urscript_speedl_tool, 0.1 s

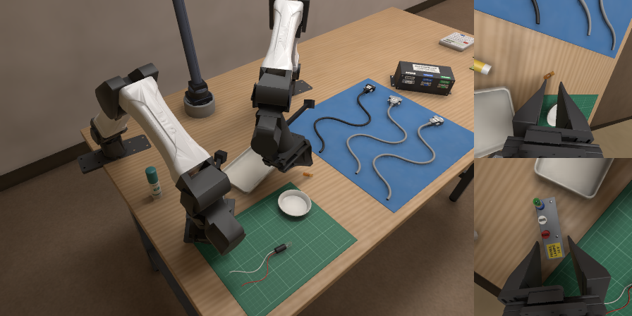R -56 654 487, 5 93 36, 100 -3 -8, 52. L 174 618 613, 41 91 -11, 58 -35 -74, 24. Camera 673, 0 70 71, 100 1 0

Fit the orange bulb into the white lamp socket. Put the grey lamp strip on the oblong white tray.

speedl(in_tool([-0.008, -0.003, 0.014, -0.04, 0.42, -0.05]), a=5) # right
rq_move(80) # right
speedl(in_tool([0.005, 0.005, -0.003, -0.01, -0.01, 2.03]), a=5) # left
rq_move(174) # left
